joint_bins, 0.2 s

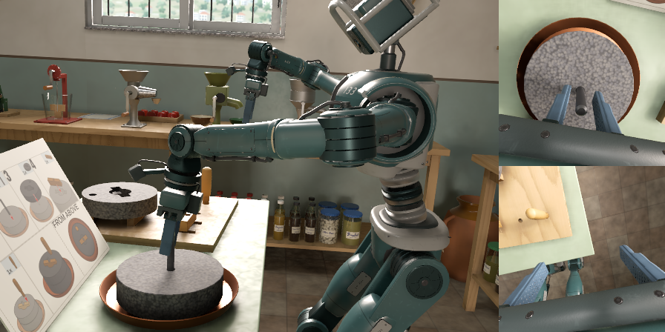R joints 114 66 -92 119 -78 98 -127, 394 -278 277, 14 0 -99, 1 -100 0, 110. L joints 95 70 -104 99 -95 73 -149, 479 388 107, 17 1 -98, 1 -100 0, 34. Torso joints 397. Base. Camera 265 1255 473, 7 -97 -22, -100 -9 5

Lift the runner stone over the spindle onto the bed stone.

122 119 127 121 121 121 129 162 134 129 133 129 132 138 127 79 128 128 128 128
